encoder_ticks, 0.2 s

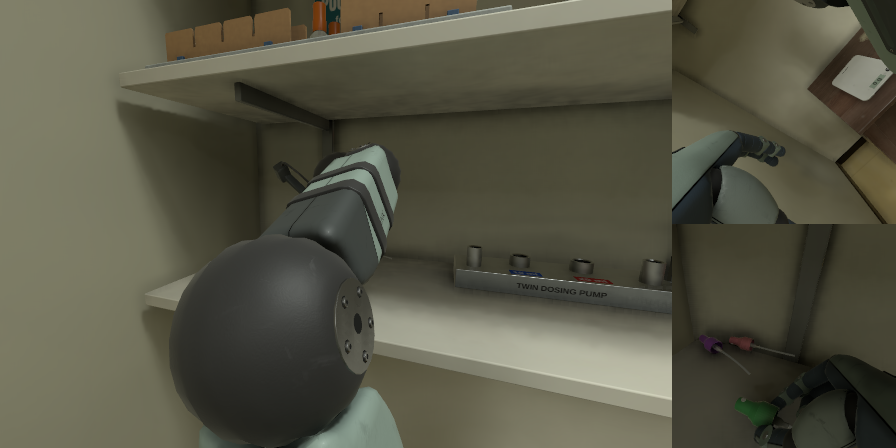R joints 163 -8 -94 87 -49 -37 79, 322 -576 749, 62 -8 -78, -15 -99 -2, 8, tips 13 24 104, 14 52 106, 5 37 57, -8 34 50. L joints 124 36 97 134 51 -22 -55, 292 -8 472, 0 0 -100, -9 100 0, 81, tips 13 11 103, 20 -90 104, 5 -90 105, -8 -34 55. Torso joints 835. Base. Head -70 10. Camera 86 -88 890, 34 -93 -17, -94 -34 0
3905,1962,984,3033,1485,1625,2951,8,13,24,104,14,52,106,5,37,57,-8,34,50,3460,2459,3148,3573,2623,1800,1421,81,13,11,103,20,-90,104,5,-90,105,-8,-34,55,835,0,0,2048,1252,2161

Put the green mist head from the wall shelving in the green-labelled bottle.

3916,1968,928,2986,1405,1597,2987,0,14,39,100,16,37,100,5,37,54,-8,34,49,3460,2459,3148,3574,2623,1801,1421,81,13,10,104,20,-89,104,5,-89,105,-8,-33,55,836,0,0,2048,1253,2162
